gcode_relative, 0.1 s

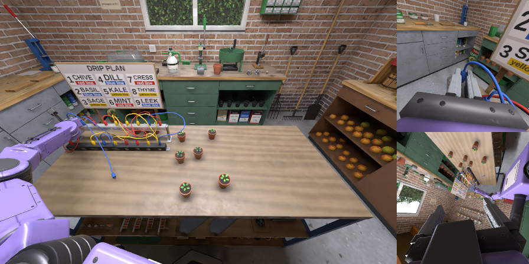R 310 -367 560, 37 78 -51, -89 14 -44, 94. L 524 886 151, 53 81 -26, 84 -55 0, 14. Base. Head 15 42. Camera 131 22 609, 72 19 -67, 26 -97 0

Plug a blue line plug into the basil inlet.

T2 G91 G1 X0.0 Y-0.2 Z-1.2 A0.0 B0.0 C0.0 S0.0
